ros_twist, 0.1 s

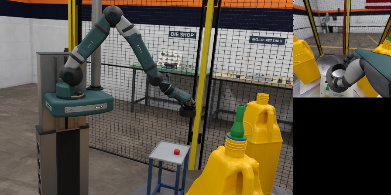R 305 542 1083, -24 62 -75, 93 36 0, 34, tips 15 13 124, 15 81 125, 7 44 63. Base. Camera 1325 -381 1458, -81 53 -24, 53 85 6

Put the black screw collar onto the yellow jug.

twist: {linear: {x: 0.201, y: -0.060, z: 0.179}, angular: {x: 0.00, y: 0.03, z: -0.34}}
gripper: {position: 0.019}
thumb: {thumb_x: 0.000, thumb_y: 0.000, thumb_z: 0.000}
index: {index_x: 0.000, index_y: 0.000, index_z: 0.000}
middle: {middle_x: 0.000, middle_y: 0.000, middle_z: 0.000}
cmd_vel: {linear: {x: 0.000, y: 0.000}, angular: {z: 0.00}}
